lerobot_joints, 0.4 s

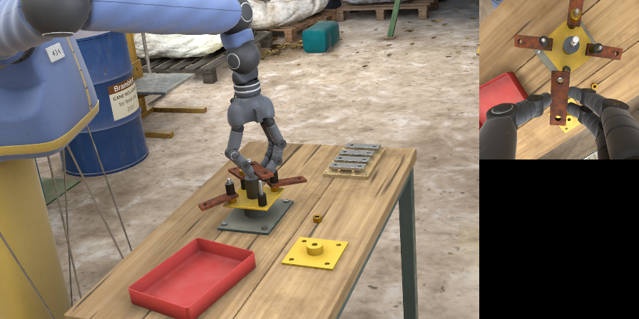R joints 113 48 -119 112 -74 9 118, 715 -316 182, 1 -1 -100, 84 54 1, 24, tips 0 -24 176, 15 23 177, -15 23 177. Torso joints 731. Base. Camera 976 -1809 816, -18 91 -37, 98 15 -12
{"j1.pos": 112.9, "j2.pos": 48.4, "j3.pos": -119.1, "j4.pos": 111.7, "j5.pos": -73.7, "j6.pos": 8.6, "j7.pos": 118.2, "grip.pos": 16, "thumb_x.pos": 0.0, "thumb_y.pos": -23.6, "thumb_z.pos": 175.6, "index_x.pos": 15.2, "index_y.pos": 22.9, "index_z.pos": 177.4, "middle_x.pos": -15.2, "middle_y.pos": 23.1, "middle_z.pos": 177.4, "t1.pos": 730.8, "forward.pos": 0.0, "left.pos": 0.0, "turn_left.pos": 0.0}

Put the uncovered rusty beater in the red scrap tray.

{"j1.pos": 117.3, "j2.pos": 57.9, "j3.pos": -122.6, "j4.pos": 116.2, "j5.pos": -75.8, "j6.pos": 8.3, "j7.pos": 99.2, "grip.pos": 6, "thumb_x.pos": 0.0, "thumb_y.pos": -4.2, "thumb_z.pos": 167.9, "index_x.pos": 15.2, "index_y.pos": 8.6, "index_z.pos": 172.6, "middle_x.pos": -15.2, "middle_y.pos": 6.6, "middle_z.pos": 171.7, "t1.pos": 729.8, "forward.pos": 0.1, "left.pos": 0.1, "turn_left.pos": 0.0}
